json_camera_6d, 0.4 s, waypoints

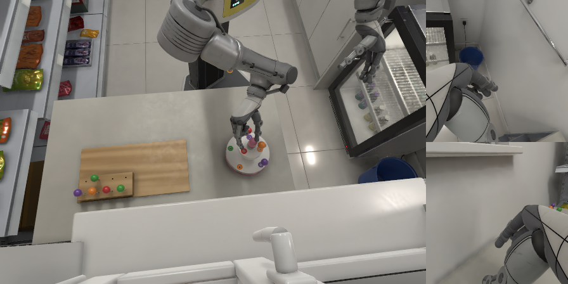R 122 -1 797, 19 88 43, -85 37 -37, 31, tips 13 18 134, 16 83 136, 6 47 80, -11 43 71. L 450 -218 747, -37 86 36, -89 -21 -41, 104, tips 9 10 133, 25 -112 135, 6 -113 135, -11 -113 131. Base. Camera 950, 2 -36 -93
{"right": {"position": [0.122, -0.001, 0.797], "rotation": [0.485, 0.300, -0.821, -0.853, 0.369, -0.369], "gripper": 0.031, "thumb": [0.013, 0.018, 0.134], "index": [0.016, 0.083, 0.136], "middle": [0.006, 0.047, 0.080], "ring": [-0.011, 0.043, 0.071]}, "left": {"position": [0.450, -0.218, 0.747], "rotation": [0.278, 0.475, -0.835, -0.887, -0.206, -0.413], "gripper": 0.104, "thumb": [0.009, 0.010, 0.133], "index": [0.025, -0.112, 0.135], "middle": [0.006, -0.113, 0.135], "ring": [-0.011, -0.113, 0.131]}, "base": [0.000, 0.000, 0.000]}

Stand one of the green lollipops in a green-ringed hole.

{"right": {"position": [-0.021, 0.022, 0.789], "rotation": [0.524, 0.298, -0.798, -0.828, 0.396, -0.396], "gripper": 0.031, "thumb": [0.013, 0.019, 0.134], "index": [0.016, 0.083, 0.136], "middle": [0.006, 0.047, 0.079], "ring": [-0.011, 0.043, 0.071]}, "left": {"position": [0.449, -0.217, 0.747], "rotation": [0.278, 0.477, -0.834, -0.887, -0.205, -0.413], "gripper": 0.104, "thumb": [0.009, 0.010, 0.133], "index": [0.025, -0.112, 0.135], "middle": [0.006, -0.113, 0.135], "ring": [-0.011, -0.113, 0.131]}, "base": [0.000, 0.000, 0.000]}
